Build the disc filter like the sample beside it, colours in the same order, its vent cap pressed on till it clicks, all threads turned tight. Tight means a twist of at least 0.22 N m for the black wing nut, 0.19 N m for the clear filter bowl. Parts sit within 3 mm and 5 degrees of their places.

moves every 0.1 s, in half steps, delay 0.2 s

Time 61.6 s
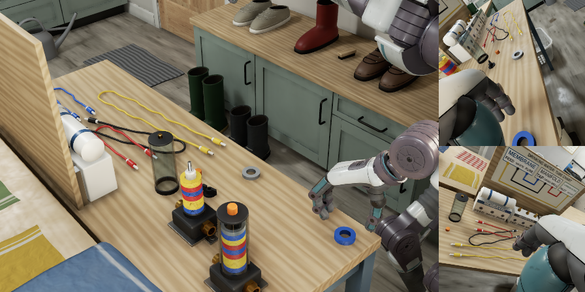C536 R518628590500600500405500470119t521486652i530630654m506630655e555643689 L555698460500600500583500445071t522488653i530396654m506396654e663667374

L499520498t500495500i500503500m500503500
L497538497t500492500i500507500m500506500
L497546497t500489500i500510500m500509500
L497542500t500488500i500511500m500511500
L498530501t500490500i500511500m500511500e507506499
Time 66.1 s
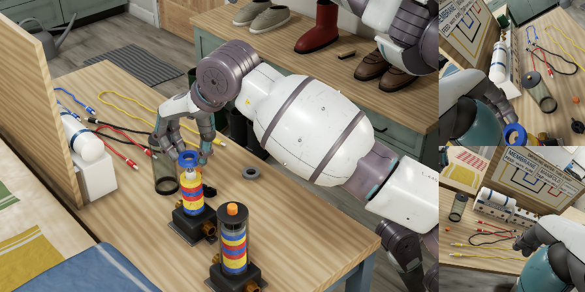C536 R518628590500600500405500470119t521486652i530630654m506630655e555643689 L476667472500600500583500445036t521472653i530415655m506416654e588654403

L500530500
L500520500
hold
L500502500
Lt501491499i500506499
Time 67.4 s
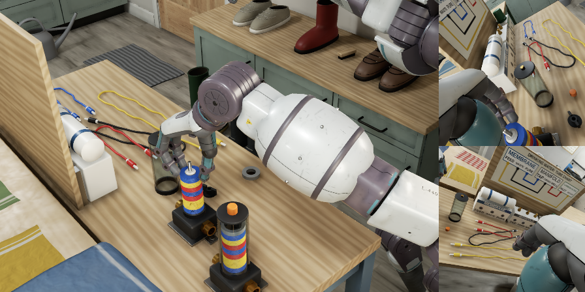C536 R518628590500600500405500470119t521486652i530630654m506630655e555643689 L476674473500600500583500445039t521473654i530414655m506415654e588657402

L500460500t500509500i500490500m500489500
L500450500t500506500
L500450500e494464505
L501466502e497476503
Le498490501
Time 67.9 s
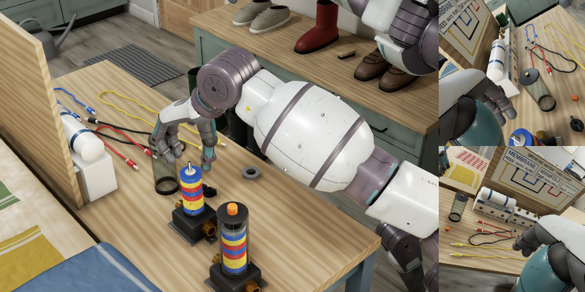C536 R518628590500600500405500470119t521486652i530630654m506630655e555643689 L476664473500600500583500445057t521481654i530403655m506404655e587651403

hold
hold
hold
hold
Lt500501500i499498500m500501500
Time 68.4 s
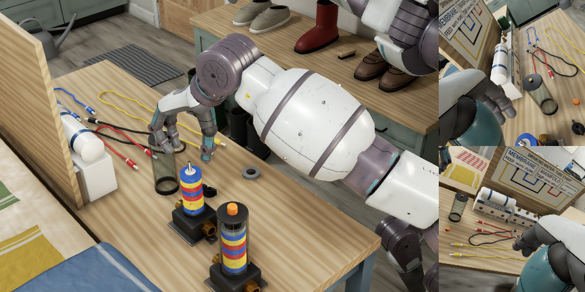C536 R518628590500600500405500470119t521486652i530630654m506630655e555643689 L476661473500600500583500445058t521481654i530403655m506403655e587649404

Lt500508501i497490502m500513494
Lt500519501i495483501m501532476
Lt501523500i493474499m502539452
Lt501523498i494478497m502526453
Lt500515497i496486497m502511468
Lm501501486
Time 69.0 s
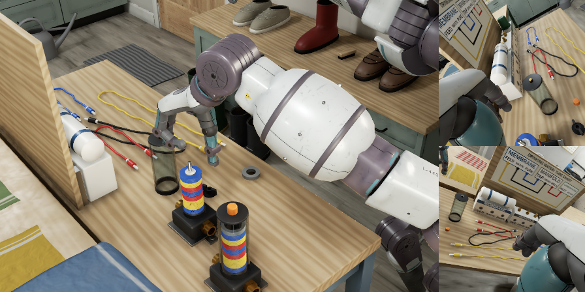C536 R518628590500600500405500470119t521486652i530630654m506630655e555643689 L476661473500600500583500445076t522505654i523375655m508443610e587649403

Lt500504499m501501492
hold
L501502502t500494501i500502500m500501497
L510512512t500489501i500505501
L522524529t500488501i500507501
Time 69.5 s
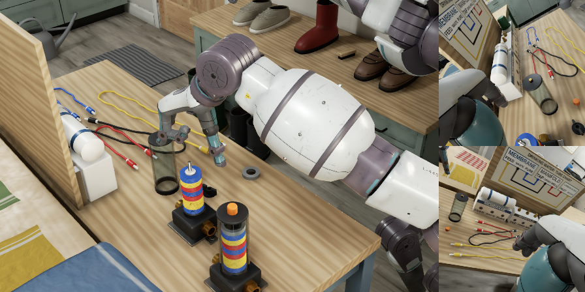C536 R518628590500600500405500470119t521486652i530630654m506630655e555643689 L476662473500600500584500445080t522510653i522375654m509446593e587650403

L536538548t500490500i500506499
L547548562t500490500i500506499
L554556570t500490500
L553558573t500490500i500506499e508524494
L553558573t500490496i500508500
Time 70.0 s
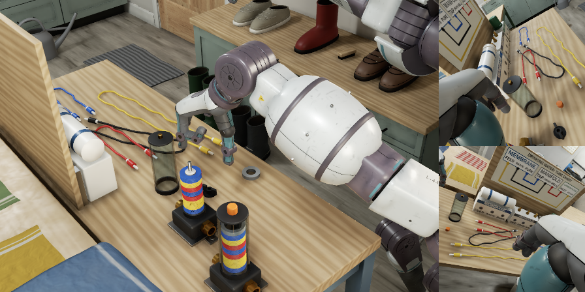C536 R518628590500600500405500470119t521486652i530630654m506630655e555643689 L486672486500600499584500445058t522495653i522387655m509446593e589656402

L553558573t501489489i500510496
L554560570t501494493i501510490
L552564568t500499496i500504494
L548570564t500500497i500503493e496532508
L543570558t500496492i500502493e496532508
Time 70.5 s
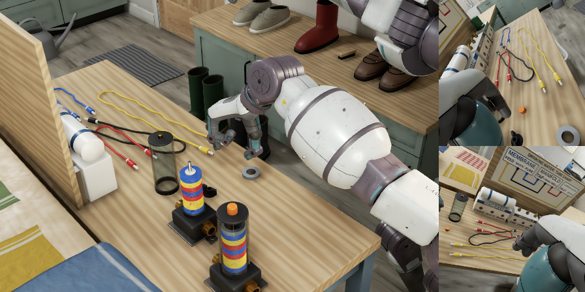C536 R518628590500600500405500470119t521486652i530630654m506630655e555643689 L502690507500600499584500445039t522482645i522401647m509446593e589664402

L529564541t499498496i501502496e498534507
L516554523t500500499e501532504
L506530508t500502502
hold
hold
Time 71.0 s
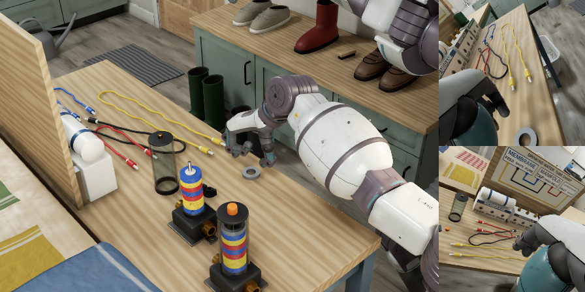C536 R518628590500600500405500470119t521486652i530630654m506630655e555643689 L508703514500600500583500445036t522481641i523403643m509446593e589671404

L500500500
L500504500t501498497i500502498
L500520500t502494492i502505492
L501540502i501505493
L503548500t501496495i501504495
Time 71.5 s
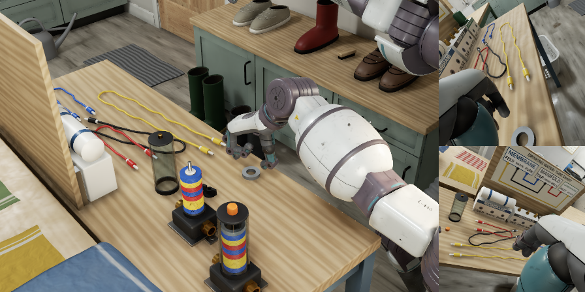C536 R518628590500600500405500470119t521486652i530630654m506630655e555643689 L508705514500600500583500445033t524479638i524406640m509446593e589672404

L502542499t500497498i500504499
L499526498i501505500
Lt500498500i501505500
Lt500498500i501505500
Lt500496500i500505500
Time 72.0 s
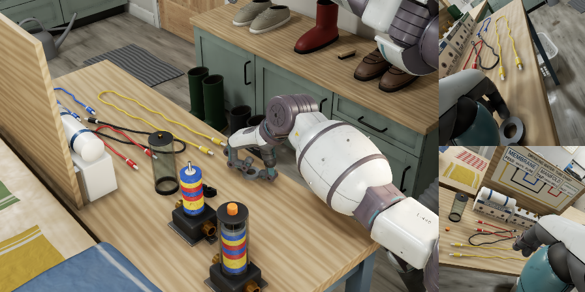C536 R518628590500600500405500470119t521486652i530630654m506630655e555643689 L508713514500600500583500445023t524473633i525414635m509446593e591678404

Lt500496500i500505500
Lt500499500i500501500
Lt500498499i500502499m500500498
Lt501496498i501504497m500501496
Lt501495498i501505497
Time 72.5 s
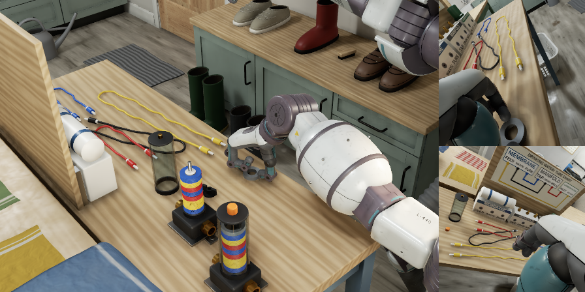C536 R518628590500600500405500470119t521486652i530630654m506630655e555643689 L508713514500600500583500445021t524472634i525416636m509446592e590677404

Lt500494498i501506498m500500496
Lm500500496
Lt500495498m500500496
Lm500500496
L500498500
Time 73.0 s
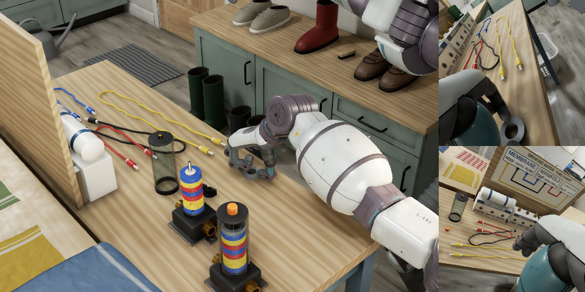C536 R518628590500600500405500470119t521486652i530630654m506630655e555643689 L508713514500600500583500445019t524470634i525415635m509446585e590677404

L500482500m500500496
L496458495e495470497
L486434480i501507498m500499497e496456493
L473420465e499452490
L463418453e501456492
